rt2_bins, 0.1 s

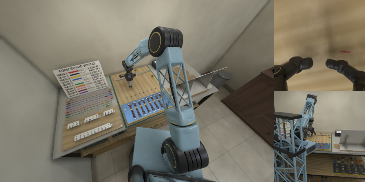R 675 366 35, -3 -2 -100, 98 22 -3, 27, tips 0 -26 158, 30 124 157, 0 25 160, -30 123 158. Base. Head 7 54. Camera 13 213 827, 59 7 -81, 12 -99 0

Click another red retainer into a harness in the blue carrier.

0 141 135 126 131 127 127 209 128 128 128 128 128 128 128 128 128 128 128 128 128 128 128 128 128
